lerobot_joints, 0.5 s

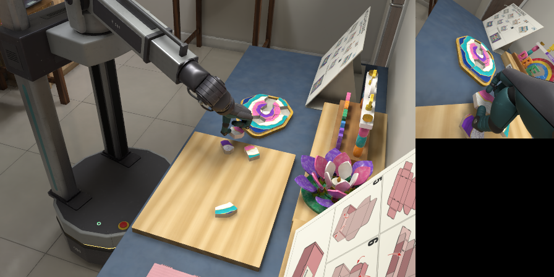R joints 12 75 111 38 -72 -91, 636 -7 860, 0 -1 -100, 37 93 -1, 14, tips 17 23 105, 17 71 105, 7 32 70, -8 29 65, -17 31 57. Torso joints 709. Base. Camera 1160 -957 1682, -44 65 -62, 83 56 0
{"j1.pos": 11.6, "j2.pos": 75.5, "j3.pos": 110.7, "j4.pos": 37.9, "j5.pos": -72.3, "j6.pos": -90.7, "grip.pos": 15, "thumb_x.pos": 17.3, "thumb_y.pos": 23.1, "thumb_z.pos": 104.7, "index_x.pos": 17.1, "index_y.pos": 70.9, "index_z.pos": 105.3, "middle_x.pos": 7.2, "middle_y.pos": 32.4, "middle_z.pos": 70.1, "ring_x.pos": -7.6, "ring_y.pos": 28.8, "ring_z.pos": 64.8, "little_x.pos": -16.7, "little_y.pos": 31.1, "little_z.pos": 56.7, "t1.pos": 709.5, "forward.pos": 0.0, "left.pos": 0.0, "turn_left.pos": 0.0}

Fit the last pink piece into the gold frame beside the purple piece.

{"j1.pos": -0.4, "j2.pos": 74.6, "j3.pos": 116.9, "j4.pos": 38.7, "j5.pos": -68.6, "j6.pos": -86.5, "grip.pos": 0, "thumb_x.pos": 17.3, "thumb_y.pos": 29.9, "thumb_z.pos": 102.4, "index_x.pos": 18.2, "index_y.pos": 63.6, "index_z.pos": 103.1, "middle_x.pos": 7.2, "middle_y.pos": 32.5, "middle_z.pos": 70.1, "ring_x.pos": -7.8, "ring_y.pos": 29.0, "ring_z.pos": 63.6, "little_x.pos": -16.2, "little_y.pos": 31.2, "little_z.pos": 57.4, "t1.pos": 709.5, "forward.pos": 0.0, "left.pos": 0.0, "turn_left.pos": 0.0}
